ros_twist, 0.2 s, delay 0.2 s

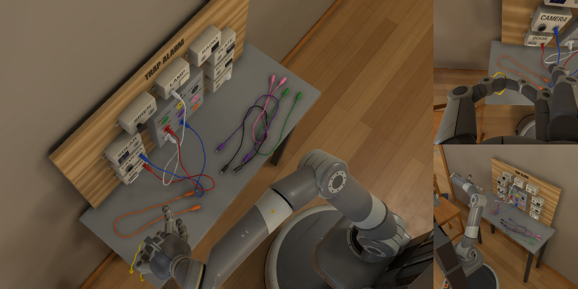R 501 522 219, 67 5 -74, 11 -99 3, 0, tips 0 -12 159, 30 95 177, 0 7 162, -30 95 176. Base. Camera 234 574 1490, 26 -28 -92, -70 -71 3

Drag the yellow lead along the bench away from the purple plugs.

twist: {linear: {x: 0.006, y: -0.171, z: -0.041}, angular: {x: 0.01, y: 0.00, z: -0.18}}
gripper: {position: 0.000}
thumb: {thumb_x: 0.000, thumb_y: 0.010, thumb_z: -0.005}
index: {index_x: 0.000, index_y: 0.000, index_z: 0.000}
middle: {middle_x: 0.000, middle_y: -0.015, middle_z: -0.010}
ring: {ring_x: 0.000, ring_y: 0.000, ring_z: 0.000}
cmd_vel: {linear: {x: 0.000, y: 0.000}, angular: {z: 0.00}}
